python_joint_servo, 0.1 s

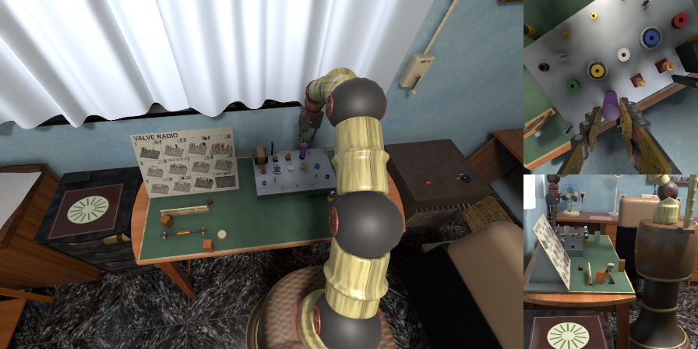R joints 16 37 24 66 0 52 19, 721 -193 169, 1 0 -100, 57 82 0, 29. Torso joints 263. Base. Camera 52 172 959, 56 -13 -82, -23 -97 0
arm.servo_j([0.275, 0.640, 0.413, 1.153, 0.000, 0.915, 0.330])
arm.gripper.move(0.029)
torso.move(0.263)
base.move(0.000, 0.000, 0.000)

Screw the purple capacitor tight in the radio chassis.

arm.servo_j([0.277, 0.645, 0.409, 1.146, 0.009, 0.925, 0.844])
arm.gripper.move(0.000)
